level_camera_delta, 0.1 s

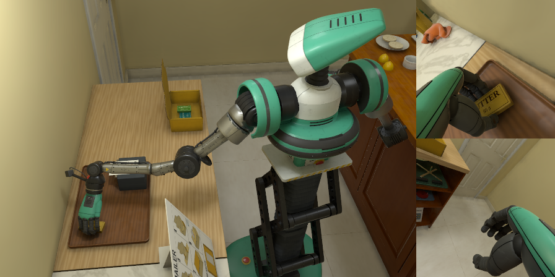R 535 1104 1604, -19 97 17, -72 -26 64, 42, tips 15 19 124, 21 75 126, 4 75 126, -13 75 122, -27 77 110. L -430 1225 900, 0 100 0, 20 0 98, 36, tips 16 -21 124, 21 -73 125, 4 -73 125, -13 -72 121, -27 -70 109. Base. Camera 2126, 0 66 75, 100 0 0

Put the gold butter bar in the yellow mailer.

R500500500500500500499t500499500i500499500m500500500r500500500l500500500 L500499500500500500485t502473492i500517496m500508498r500504499l500500500 B500500500
